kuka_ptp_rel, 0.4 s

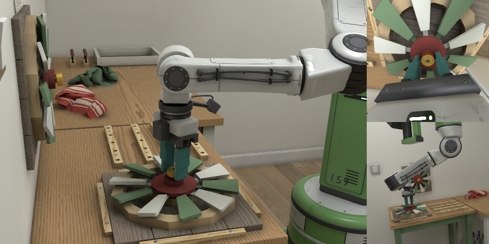R joints -36 63 89 86 -64 -89 -36, 810 -106 78, 0 0 -100, 23 97 0, 39. Torso joints 486. Base. Camera 1448 435 483, -73 -60 -33, -64 77 2

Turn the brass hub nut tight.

PTP_REL {A1 0.02, A2 -6.16, A3 -7.26, A4 0.71, A5 6.80, A6 -5.94, A7 -47.89}
